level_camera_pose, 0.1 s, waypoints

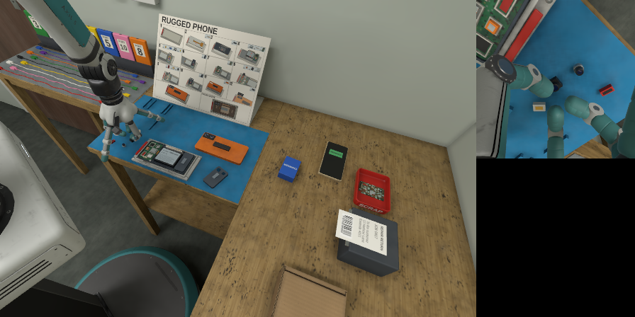R -339 579 541, 0 100 0, -80 0 60, 19, tips 0 -18 133, 113 -36 129, 10 14 133, -11 14 133, -113 -37 129. Base. Camera 604, 3 79 62, 100 -4 0
R415645385500600500420500560019t500500500i500500500m500500500r500500500l500500500 B500500500

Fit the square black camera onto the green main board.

R415646385500600500421500561019
